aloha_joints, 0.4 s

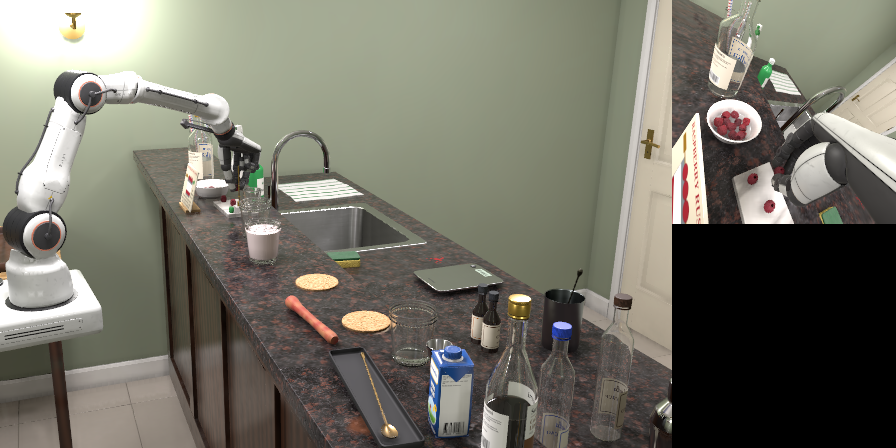R joints -19 19 88 6 44 -39, 687 278 70, 2 1 -100, 81 59 2, 7, tips 21 51 176, 34 80 178, 8 79 177, -14 58 84, -31 58 75. Torso joints 569. Base. Camera -122 -1878 647, 45 84 -29, 88 -47 1
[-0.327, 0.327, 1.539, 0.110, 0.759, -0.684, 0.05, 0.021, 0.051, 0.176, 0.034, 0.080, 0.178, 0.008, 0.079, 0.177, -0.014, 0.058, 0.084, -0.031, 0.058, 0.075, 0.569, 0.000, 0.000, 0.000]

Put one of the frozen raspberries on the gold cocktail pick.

[-0.254, 0.240, 1.465, 0.065, 0.956, -0.772, 0.00, 0.022, 0.061, 0.173, 0.032, 0.073, 0.176, 0.008, 0.076, 0.176, -0.015, 0.060, 0.080, -0.031, 0.059, 0.072, 0.569, 0.000, 0.000, 0.000]
